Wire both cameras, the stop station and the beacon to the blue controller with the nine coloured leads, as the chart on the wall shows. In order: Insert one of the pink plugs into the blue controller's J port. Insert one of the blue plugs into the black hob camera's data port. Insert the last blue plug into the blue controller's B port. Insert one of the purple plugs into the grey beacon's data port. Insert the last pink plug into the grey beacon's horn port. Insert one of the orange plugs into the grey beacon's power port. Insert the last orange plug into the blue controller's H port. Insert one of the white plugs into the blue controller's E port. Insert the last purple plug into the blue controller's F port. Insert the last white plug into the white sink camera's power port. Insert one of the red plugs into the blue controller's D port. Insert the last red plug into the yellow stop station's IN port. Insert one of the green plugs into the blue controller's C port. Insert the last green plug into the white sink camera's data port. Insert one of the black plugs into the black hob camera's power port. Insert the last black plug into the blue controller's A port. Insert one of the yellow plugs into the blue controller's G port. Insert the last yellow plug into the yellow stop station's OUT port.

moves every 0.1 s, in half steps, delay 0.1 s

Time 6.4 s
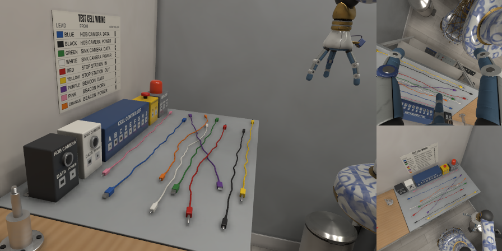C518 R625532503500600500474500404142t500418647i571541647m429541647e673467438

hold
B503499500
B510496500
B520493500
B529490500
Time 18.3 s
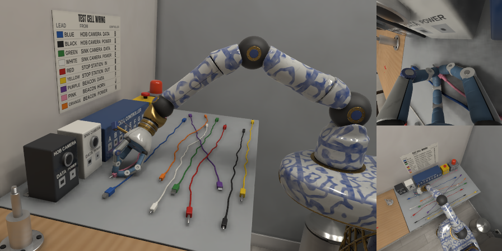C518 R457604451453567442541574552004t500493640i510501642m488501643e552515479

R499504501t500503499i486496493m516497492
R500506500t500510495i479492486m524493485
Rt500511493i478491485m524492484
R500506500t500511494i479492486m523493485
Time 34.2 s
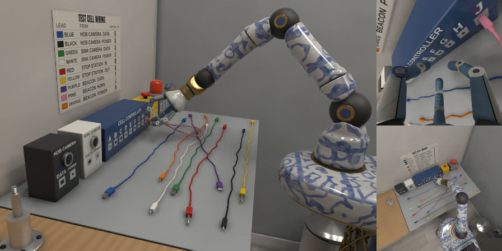C518 R473584519425564484562577514040t500472646i524514646m476514646e578492505

R480506377500460500500
R479504379499460499500
R479504379499460499500
R479506379499460499500
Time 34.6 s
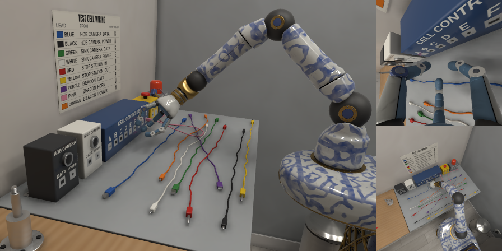C518 R469585495432564465557576530040t500472646i524514646m476514646e574494501

R476506379500458500500
R474504380500458500500
R474504380500460500500
R474506380500462500500
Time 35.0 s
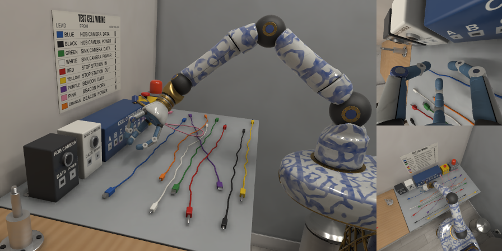C518 R463587465449565444544576548040t500472646i524514646m476514646e563501491

R474506380500460500500
R473506381500460500500
R475514393500462500500
R479522408500466500500
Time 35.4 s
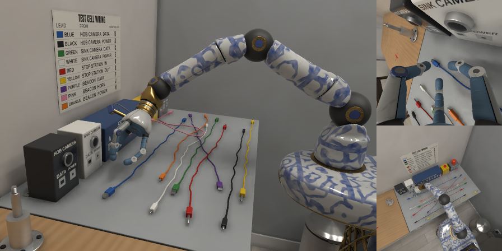C518 R459588442465566433530575558040t500472646i524514646m476514646e555510483

R484530438499472501500
R490534466499480501500
R495524486499488501500
hold
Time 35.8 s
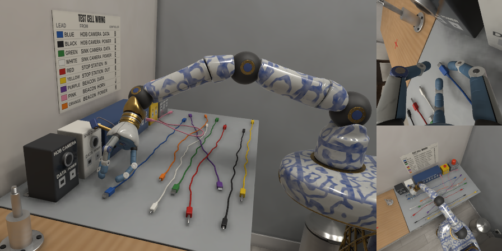C518 R456595429480566428518575563040t500472646i524514646m476514646e546528476

hold
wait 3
R500498500
hold
R500498500
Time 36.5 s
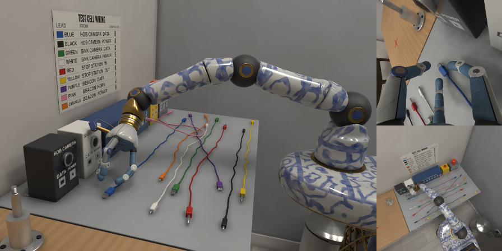C518 R456595429479566427518575563040t500472646i524514646m476514646e546528476

hold
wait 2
R506508492500506500500t500504500i496498500m504498500
R513518485500510500500
R513522485500510500500t500504500i496498500m504498500
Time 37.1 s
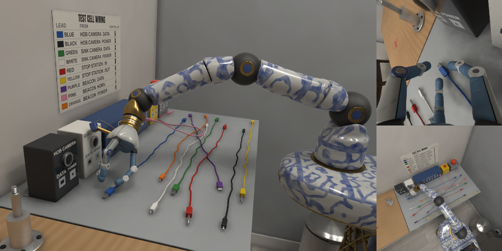C518 R457596428477566428520576562037t500473646i523513646m477513647e547527476

R510522491500508500500i496498499m504498499
R506522495t500511496i486492493m514492493
R503518497t500502500i497498499m503498499
R500514500t500508497i490494496m510494496
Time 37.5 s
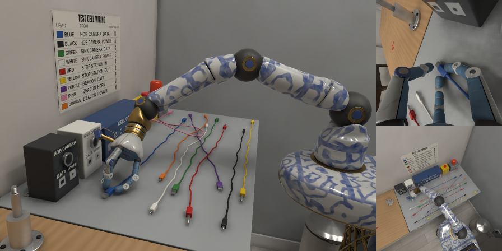C518 R459601426474565429523576561020t500481645i515509644m486508644e547524476

R500512500t500495502i505504503m494504503
R500508500i506504503m494505503
Ri507507504m492508504
R500504500t500501501i505505503m496505503
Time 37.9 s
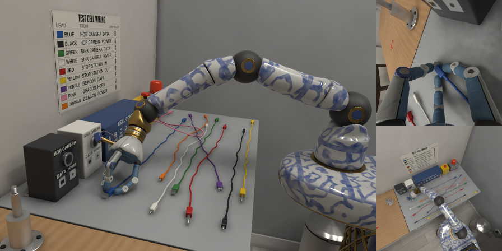C518 R459603426474565429523576561022t500478646i516507644m484507645e547525476

R500506500t500502499i499501500m501501500
R500508500t500510496i489496495m511496495
Rt500517492i479491489m521490489
Rt500516492i479491488m521491488
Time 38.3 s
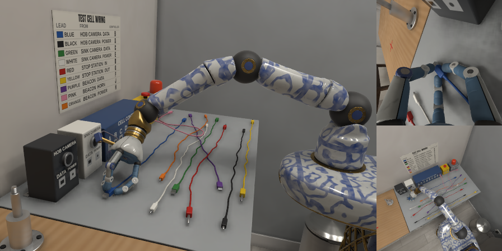C518 R459603426474566429523576561015t500483644i514505643m486505644e547525476

R500502500t500508496i483494491m517494491
Rt500492504i501505502m500505502
R500502500t500498502i492500498m508500498
Rt500506498i484496492m516496492
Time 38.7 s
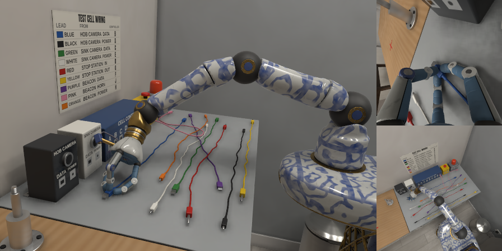C518 R458604426474565429523576561013t500486643i514503644m486503644e547526476

R500504500t500511494i481494489m519494489
Rt500508496i483495491m517495491
R500504500t500504498i487497494m514497493
Rt500502499i489499495m512499495
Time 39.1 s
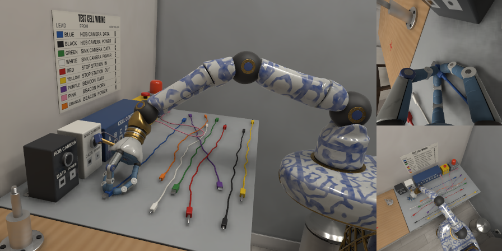C518 R458604426474565429523576561009t500489642i513503643m487503644e547526476

Rt500501500i490500496m511499496
Rt500504498i486498493m514498493
R500506500t500513492i475492484m525491483
Rt500520487i468488476m532487475
Rt500520487i468488475m532487475
Rm532488475
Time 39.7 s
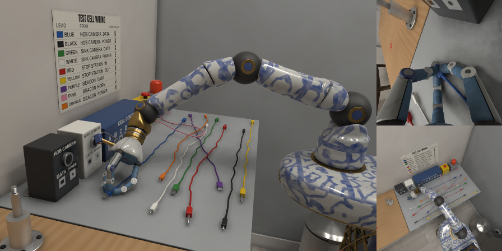C518 R458604426474565429522576561008t500490642i513502643m487501643e547526476

R500500500
R500496500
R500492500
R501488501
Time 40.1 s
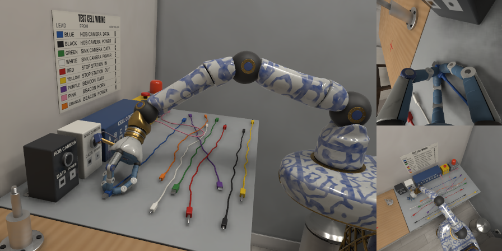C518 R458603426474565429523576561007t500492641i513502643m487502643e547525476

R500482500t500515490i468488475m533488474
R500476500
R500468500
R500462500
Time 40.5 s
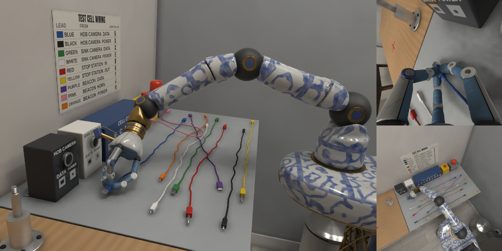C518 R458598426474566429523576561007t500492641i513502643m487502643e548522476

R501462499
R501468499
R500480500
Ri467489474m534489473
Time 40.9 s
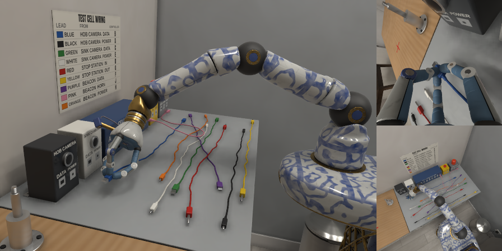C518 R459592426474566429523575562007t500492641i513502643m487502643e549519475

hold
hold
R500488492500510500500t500515491
R501476486499520501500
R507474480499530501500t500514491m534490473
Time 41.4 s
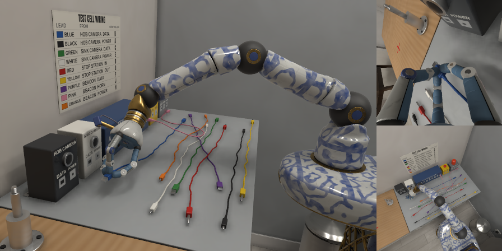C518 R458590425471565430526576560006t500492641i513502643m487502643e551514475

R509480481499538501500i466489473
R514486479497544503500
R515492481497546503500
R513496485499540501500
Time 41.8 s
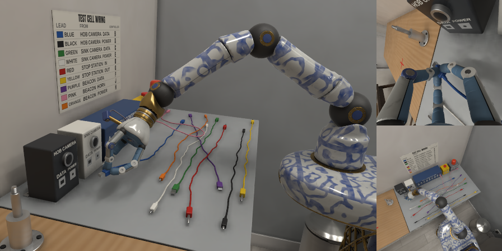C518 R459586422453563438538577550006t500493641i513503643m488503643e557504474

R510500488501532501500
R509506489501528501500t500513492
R512508489500528500500m535489472e481562612
R507498493499530501500i465489472e476580611
